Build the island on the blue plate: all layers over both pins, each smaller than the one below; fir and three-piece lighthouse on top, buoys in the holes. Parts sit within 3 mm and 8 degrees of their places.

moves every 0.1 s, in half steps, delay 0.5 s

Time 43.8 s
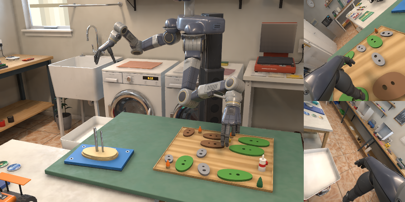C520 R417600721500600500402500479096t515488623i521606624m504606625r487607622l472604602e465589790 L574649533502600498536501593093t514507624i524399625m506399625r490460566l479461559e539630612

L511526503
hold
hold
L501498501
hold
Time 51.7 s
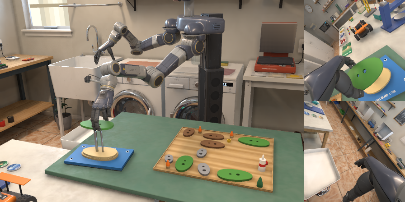C520 R416600721500600500402500479096t515488623i521606624m504606625r487607622l472604602e465589790 L438627530503600498527501596076t514500624i524409625m506410625r490457556l478458550e494599613

hold
hold
L501514501t501476500i499511501m500511499
L501534501500500503500t501480500i499509500m500509499
L503550500501500504500t501482501i499508501m500508500
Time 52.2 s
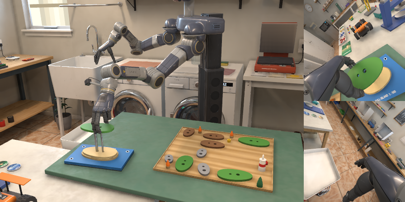C520 R416600721500600500402500479096t515488623i521606624m504606625r487607622l472604602e465589790 L439630530503600498527501596076t515501624i524409625m506410625r490457556l478458550e494601613

L504554499502500509500t501484501
L506550500502498511500t501485501i500507501m500507500
L506538500502498514500t501486501
L506524500503500519500i500506500m500506499
L506514500506500522500t502487501
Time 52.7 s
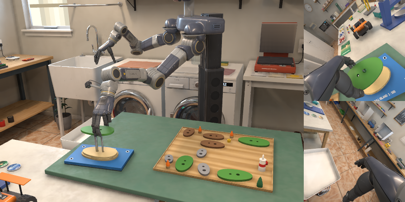C520 R417600721500600500402500479096t515488623i521606624m504606625r487607622l472604602e465589790 L438634530503600498527501596076t515501624i524408626m506410625r490457556l478458550e495602613

L507506499507500523500
L506506500506500519500i499505500
L504518502502500506500m499505500
L501530501499500496500
L500542503
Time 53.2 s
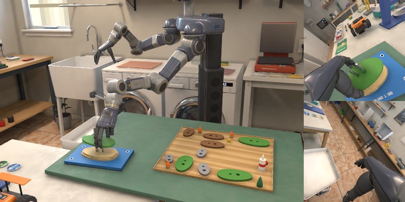C520 R416600721500600500402500479096t515488623i521606624m504606625r487607622l472604602e465589790 L439646529491600501527501596077t514501624i524408626m506410626r490457556l478458550e499609615

L500542503500500497500
L501528501t500488501m501505500
L501514501
L501504501
hold
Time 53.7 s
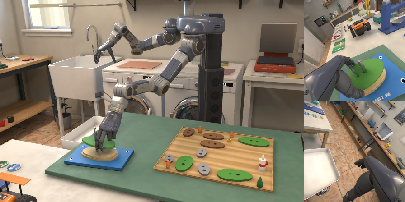C520 R417600721500600500402500479096t515488623i521606624m504606625r487607622l472604602e465589790 L439651529481598504527501596077t515501624i524408625m506410625r490457556l478458550e501613616

hold
Lt500491501i500504501m500504500
Lt500497500i500501500m500501500
Lt500501500i500499500m500499500
L504494502t500502500i500498500m500498500
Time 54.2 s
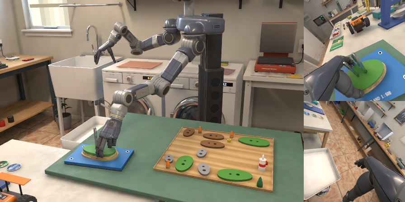C520 R417600721500600500402500479096t515488623i521606624m504606625r487607622l472604602e465589790 L439657529481598504527501596077t515501624i524408625m506410625r490457556l478458550e502613616

L508474503t500503500i500497500m500497500
L518456505499500499500t500504500i500496500m500496500e492498509
L548458509t500501500i500496500m500494500r500501502l500501501
L581474513500502497500r500503503l501502505
L608488516500504494500r500502506l500502504
L621496516500504494500r500501504l501502506
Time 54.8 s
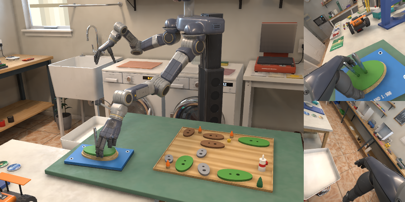C520 R416600720500600500402500479096t515488623i521606624m504606625r487607622l472604602e465589790 L439655529481598504527501596082t514504624i524406625m506408625r490457556l478458550e502613617

L627500516499502496500
L626502519499502496500r500500502l501500504
L626502519500504494500l500500502
L626500519500504494500r500500502
L626500519500502494500t501500500r500500502l500500501
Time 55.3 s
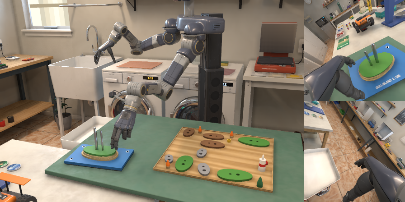C520 R417600721500600500402500479096t515488623i521606624m504606625r487607622l472604602e465589790 L462649533485599503528501596088t514505624i524402625m506402625r490459561l478460555e509623623

L625502517499502493500
L625502517498504494500r500500502
L624500519499504496500
L624500519500502494500
L624500519500502494500
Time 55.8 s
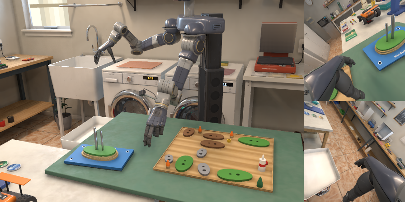C520 R416600721500600500402500479096t515488623i521606624m504606625r487607622l472604602e465589790 L493649537489599502531502595088t514505624i524402625m506402625r490459563l478461559e519632628

L625500520499502496500
L625500517499502496500
L625500517499502496500
L624500519498504494500
L624502519498504494500
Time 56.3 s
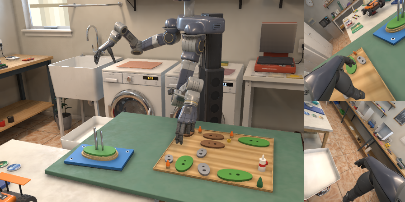C520 R417600721500600500402500479096t515488623i521606624m504606625r487607622l472604602e465589790 L530649542494600501533501594088t515505624i524402625m506402625r490459566l479461560e532637630

L622500517499502496500e524486455
L624500519499502496500e530482449
L624500519498502494500
L624500519499502493500
L621502519499502493500
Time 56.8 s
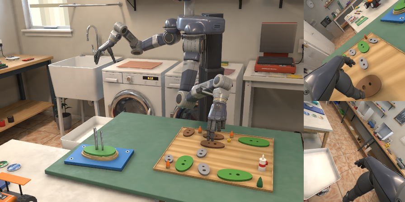C520 R417600721500600500402500479096t515488623i521606624m504606625r487607622l472604602e465589790 L561650546499600499536502593088t515505624i524402625m506402625r490459566l479461560e537636626

L611508517499502496500
L597518516497502497500
L563532511
L529538506500500497500
L511524503500500497500
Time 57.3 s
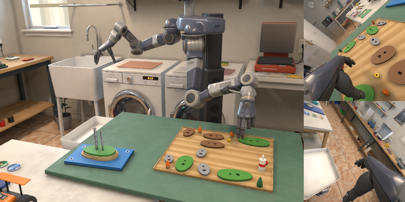C520 R417600721500600500402500479096t515488623i521606624m504606625r487607622l472604602e465589790 L596650551503600497538501593088t515505624i524402625m506402625r490459566l479461560e548631613

hold
hold
hold
L500518500
L499536499500502500500
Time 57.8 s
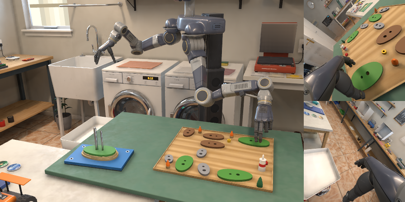C520 R416600720500600500402500479096t515488623i521606624m504606625r487607622l472604602e465589790 L614657553505600496539501592088t515505624i524402625m506402625r490459566l479461560e560628609

L500536500
L501524501
L501512501
hold
hold
Lm500499500
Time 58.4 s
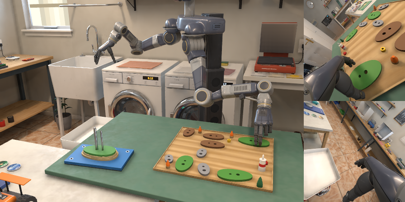C520 R417600721500600500402500479096t515488623i521606624m504606625r487607622l472604602e465589790 L613662553506600497540501592088t515505624i524402625m506402625r490459566l479461560e559629610

Lt500494500i500504500m500504500
Li500505500m500505500
Lt500493500
Lt500492501i500505500m500505500
Lt500492500i500506500m500505500
Lm500505500
Lt500492500i500506500m500505500
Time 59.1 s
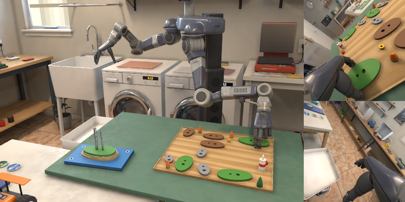C520 R416600721500600500402500479096t515488623i521606624m504606625r487607622l472604602e465589790 L614664553506600496540501592086t515505624i524403625m506403625r490459566l479461560e559629611

Lt500492500i500507500m500505500
Lt500497500m501500500
Lt500493501i500503501m500502500
Lt501484501i499507501m500506500r500500498l500500498
Lt501474500i499511501m500511499r500500497l501500497
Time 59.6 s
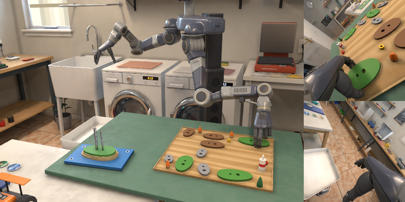C520 R416600721500600500402500479096t515488623i521606624m504606625r487607622l472604602e465589790 L614664553506600496540501592075t515500624i524408625m506410625r490459566l479461560e559629611

L500502500t502471499i499513500m500511499
L500482500r500500497l501499497
L494458500t502473498m500511498r500500497
L473440497l500500498
L447438494r499500497l500500498
L417454491500498500500
L395472487501496501500r500499497l500499498
